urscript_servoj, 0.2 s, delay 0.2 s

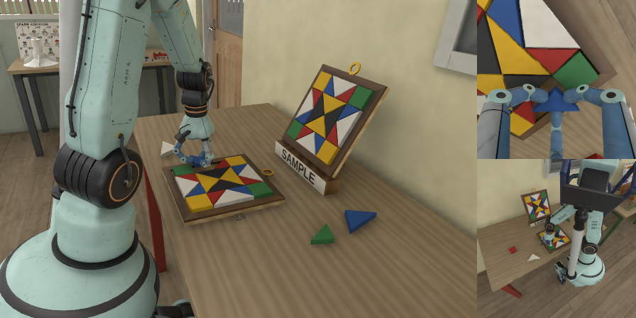R joints -43 0 135 -12 37 -53, 216 214 862, 0 1 -100, -26 96 1, 28, tips 0 -23 132, 18 10 131, -19 11 132. Torso joints 155. Base. Camera -18 -606 1323, 36 81 -47, 92 -39 2
servoj([-0.7520, -0.0066, 2.3553, -0.2151, 0.6477, -0.9230])
rq_move(205)
set_thumb([0.000, -0.023, 0.132])
set_index([0.018, 0.010, 0.131])
set_middle([-0.019, 0.011, 0.132])
set_torso([0.155])
set_base([0.000, 0.000, 0.0000])

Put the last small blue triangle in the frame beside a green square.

servoj([-0.7497, 0.0072, 2.3610, -0.2195, 0.6297, -0.9086])
rq_move(232)
set_thumb([0.000, -0.019, 0.130])
set_index([0.012, 0.007, 0.128])
set_middle([-0.013, 0.007, 0.128])
